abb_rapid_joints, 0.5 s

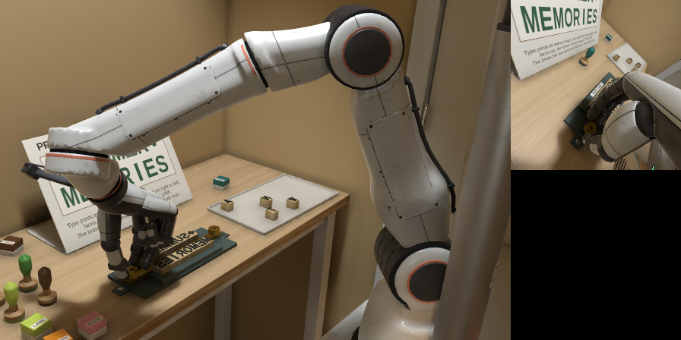R joints -44 16 103 -62 98 98, 487 238 44, -1 1 -100, 28 -96 -1, 28, tips 21 42 176, 33 90 177, 9 92 177, -14 59 81, -31 58 74. Torso joints 372. Base. Camera -210 731 571, 60 -71 -37, -75 -66 5
MoveAbsJ [-43.9,16.0,102.9,-61.7,97.7,98.3], vmax, fine, tool0;
g_MoveTo 27.7;
Set_thumb [21.5,41.8,176.2];
Set_index [33.4,89.8,176.7];
Set_middle [9.0,91.8,177.2];
Set_ring [-13.9,59.2,81.4];
Set_little [-31.3,58.0,73.7];
Set_torso [371.9];
Set_base [0.0,0.0,0.0];

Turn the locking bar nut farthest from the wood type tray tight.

MoveAbsJ [-41.1,-2.6,126.8,-60.4,51.4,75.7], vmax, fine, tool0;
g_MoveTo 18.5;
Set_thumb [21.6,43.5,176.5];
Set_index [33.4,85.6,177.8];
Set_middle [9.0,84.4,177.3];
Set_ring [-14.0,56.8,93.8];
Set_little [-30.1,55.9,84.3];
Set_base [0.0,0.1,0.0];
